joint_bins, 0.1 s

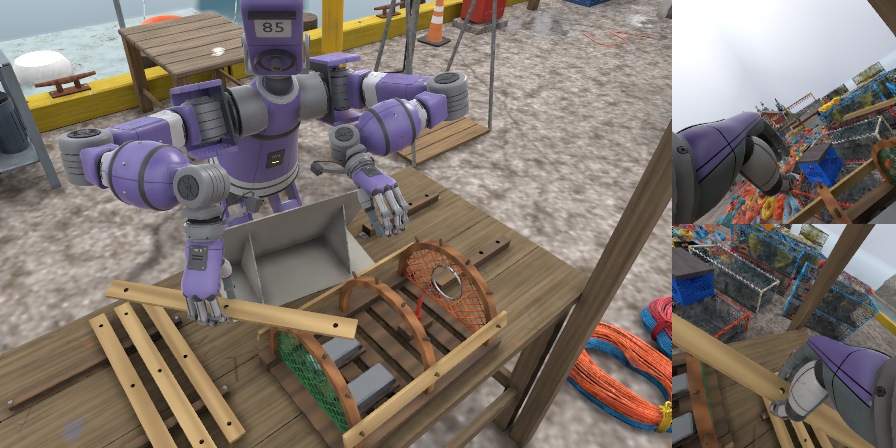R joints 141 62 -103 99 76 -84 81, 557 -330 294, -2 21 -98, 73 -66 -16, 31, tips 15 23 125, 21 69 125, 4 69 125, -13 69 122. L joints 132 30 -102 127 20 -90 103, 553 10 330, 65 -5 -76, -76 2 -65, 28, tips 15 -25 124, 21 -68 126, 4 -68 125, -12 -69 122. Torso joints 414. Base. Camera 1137 -460 962, -65 40 -64, 50 86 2

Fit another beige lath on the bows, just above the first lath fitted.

129 116 131 119 134 127 121 44 128 128 128 128 128 128 128 128 128 128 128 128 130 127 125 128 117 128 131 73 128 128 128 128 128 128 128 128 128 128 128 128 127 128 128 128
